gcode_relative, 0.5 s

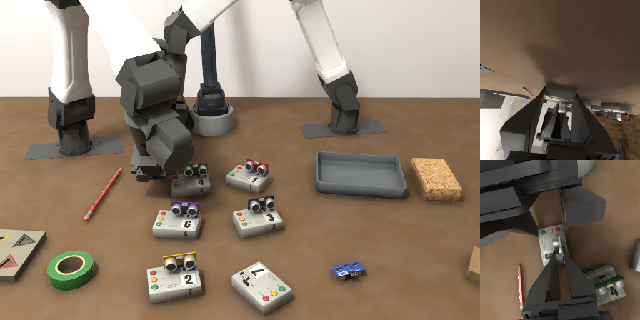R 181 -108 37, -48 12 -87, 24 97 0, 13. L 129 -107 17, 68 -19 -70, 27 96 0, 49. Camera 1000 -105 480, -86 15 -49, 17 99 0

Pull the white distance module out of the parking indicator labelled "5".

T1 G91 G1 X-2.5 Y0.0 Z8.8 A0.4 B0.6 C-0.4 S3.1
T2 G91 G1 X0.0 Y0.0 Z0.0 A0.0 B0.0 C0.0 S39.5
